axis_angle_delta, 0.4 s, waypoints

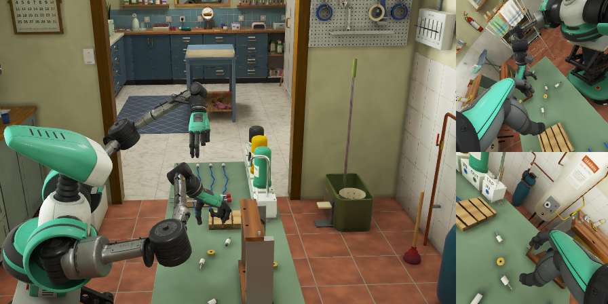R 517 52 170, 0 5 -100, 100 3 1, 65, tips 15 6 125, 24 87 125, 6 87 125, -10 40 66, -21 39 59. L 504 274 342, 0 0 -100, 19 98 0, 70, tips 15 -4 125, 24 -89 125, 7 -89 125, -10 -40 66, -22 -39 60. Base. Camera 252 -1363 984, 21 91 -37, 97 -23 -1

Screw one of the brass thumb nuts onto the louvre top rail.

right position: 0.3 4.2 -12.5; rotation: -0.80 0.11 0.59 4.0; gripper: 6.6; thumb: 0.0 -0.1 0.0; index: 0.0 0.0 0.0; middle: 0.0 0.0 0.0; ring: 0.0 0.0 0.0; little: 0.0 0.0 0.0
left position: 0.0 0.0 0.0; gripper: 7.1; thumb: 0.0 0.1 0.0; index: 0.0 0.0 0.0; middle: 0.0 -0.1 0.0; ring: 0.0 0.0 0.0; little: 0.0 0.0 0.0
base: 0.0 0.0 0.0
